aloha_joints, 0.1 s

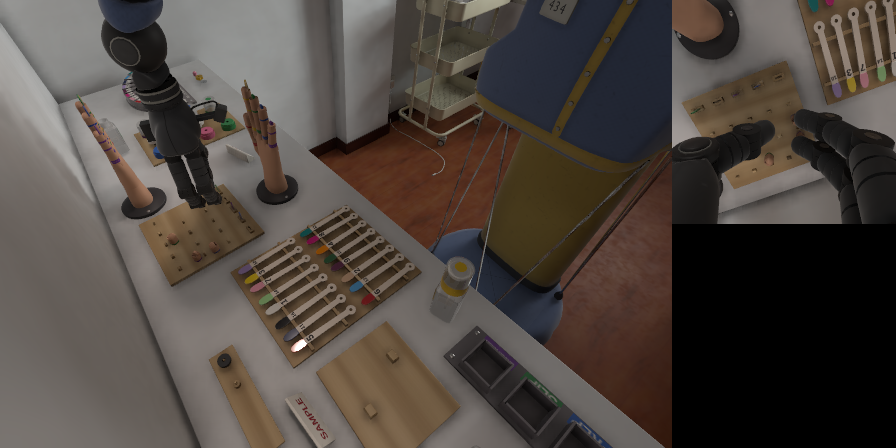R joints 114 34 -121 95 -69 21 78, 824 -216 928, -2 6 -100, 32 95 5, 18, tips 0 -21 176, 15 20 178, -15 19 178. Torso joints 615. Base. Camera 853 332 1365, -32 -58 -75, -85 53 -5
[1.991, 0.592, -2.106, 1.659, -1.207, 0.360, 1.365, 0.12, 0.000, -0.021, 0.176, 0.015, 0.020, 0.178, -0.015, 0.019, 0.178, 0.615, 0.000, 0.000, 0.000]

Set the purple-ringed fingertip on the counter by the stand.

[1.950, 0.572, -2.098, 1.606, -1.190, 0.334, 1.499, 0.12, 0.000, -0.021, 0.176, 0.015, 0.020, 0.178, -0.015, 0.018, 0.178, 0.613, 0.000, 0.000, 0.000]
